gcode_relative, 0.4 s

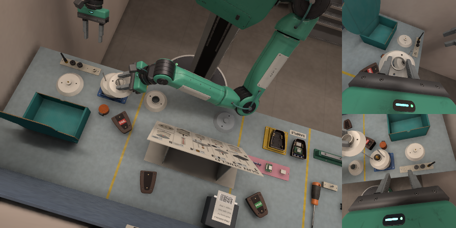R 469 -396 201, 54 20 -82, 32 -95 -1, 51. L 568 -182 200, 36 -70 -61, -88 -48 4, 41. Base. Camera 849 134 1030, -32 -9 -94, -54 84 11

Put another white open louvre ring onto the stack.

T1 G91 G1 X-0.1 Y-0.9 Z-0.3
T2 G91 G1 X-14.4 Y-57.4 Z-7.4 A0.3 B-0.6 C1.0 S31.1
